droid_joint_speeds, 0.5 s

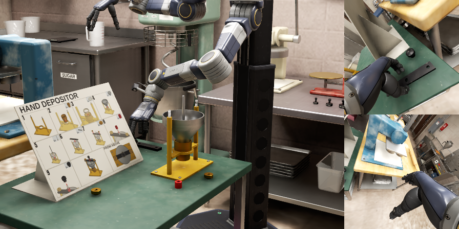R joints 61 95 -61 108 77 -90 45, 483 -240 1197, 0 0 -100, 100 0 0, 96, tips 15 -12 123, 21 106 124, 4 106 125, -13 107 122, -28 104 102. L joints 29 58 -111 88 20 -80 109, 484 113 815, 0 0 -100, -89 -46 0, 44, tips 15 -17 124, 24 -76 125, 6 -76 125, -10 -40 66, -21 -39 60. Torso joints 643. Base. Camera 1233 1873 1419, -44 -86 -26, -89 45 0

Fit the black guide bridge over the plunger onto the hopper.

[0.00, 0.00, 0.00, 0.00, 0.00, 0.00, 0.00, 0.00, 0.000, 0.000, 0.000, 0.000, 0.000, 0.000, 0.000, 0.000, 0.000, 0.000, 0.000, 0.000, 0.000, 0.000, 0.000, -0.02, -0.06, -0.03, -0.10, -0.06, 0.07, 0.02, 0.54, 0.000, 0.000, 0.000, 0.000, 0.000, 0.000, 0.000, 0.000, 0.000, 0.000, 0.000, 0.000, 0.000, 0.000, 0.000, 0.000, 0.000, 0.000, 0.000]
